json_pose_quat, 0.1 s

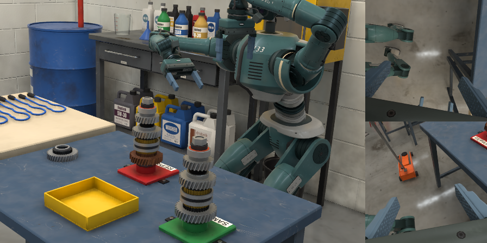R 402 43 960, -2 85 -53, 100 3 0, 90. L 327 208 1089, -1 -1 -100, 100 1 -1, 110. Base. Camera 1272 1582 1362, -46 -84 -29, -88 47 4
{"right": {"position": [0.402, 0.043, 0.960], "rotation": [0.349, -0.609, -0.627, -0.339], "gripper": 0.090}, "left": {"position": [0.327, 0.208, 1.089], "rotation": [0.001, 0.703, 0.711, -0.005], "gripper": 0.110}, "base": [0.000, 0.000, 0.000]}

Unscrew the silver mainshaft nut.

{"right": {"position": [0.403, 0.044, 0.959]}, "left": {"position": [0.328, 0.209, 1.089], "rotation": [0.001, 0.703, 0.711, -0.006]}, "base": [0.029, 0.024, -0.007]}
